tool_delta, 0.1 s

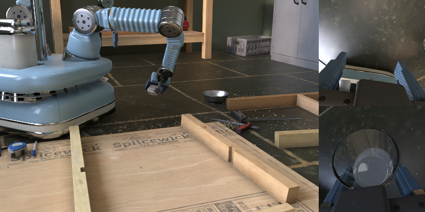R -30 440 1877, -30 62 72, 95 28 16, 75. L -286 218 1995, 0 100 0, 89 0 -46, 94. Camera 523, 0 28 96, 100 1 0

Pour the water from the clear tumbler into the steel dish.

R510530494490503517490 L500500500500500500500
